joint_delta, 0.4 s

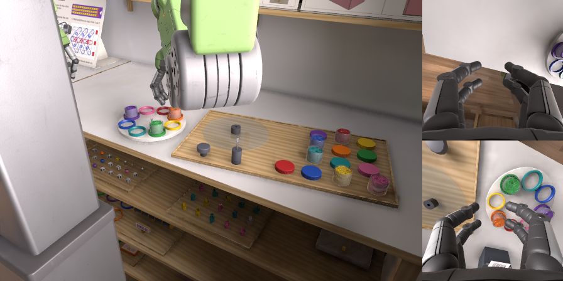R joints -44 6 47 60 121 147 53, 423 132 904, 0 2 -100, -37 93 1, 46, tips 18 -31 147, 18 31 146, -18 31 147, -18 -31 146. L joints 50 -27 89 49 57 -145 111, 328 496 935, 0 0 -100, 23 -97 0, 40, tips 18 28 147, 18 -28 147, -18 -28 146, -18 28 147. Torso joints 722. Base. Camera -256 -385 1277, 74 43 -52, 51 -86 1

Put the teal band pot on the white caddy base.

R606356612544457548353500t500500500i500501500m500500500 L500500499501499501499501t500500500i500500500m500500500r500501500 B500500500
